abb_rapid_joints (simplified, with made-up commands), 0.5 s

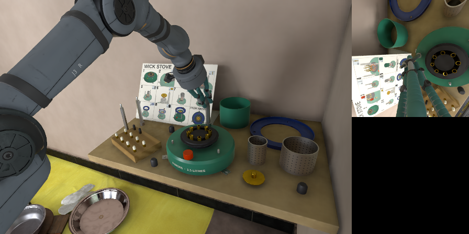R joints -25 30 55 68 -16 29 36, 827 1 183, 53 -10 -84, -58 -77 -27, 19. Torso joints 812. Base. Camera 118 -268 523, 77 44 -46, 45 -89 -11
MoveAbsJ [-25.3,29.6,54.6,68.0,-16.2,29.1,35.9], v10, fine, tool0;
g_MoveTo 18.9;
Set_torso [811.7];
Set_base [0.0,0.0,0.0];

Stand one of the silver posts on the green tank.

MoveAbsJ [-34.7,26.3,74.1,33.9,-63.1,65.6,91.4], v300, fine, tool0;
g_MoveTo 11.2;
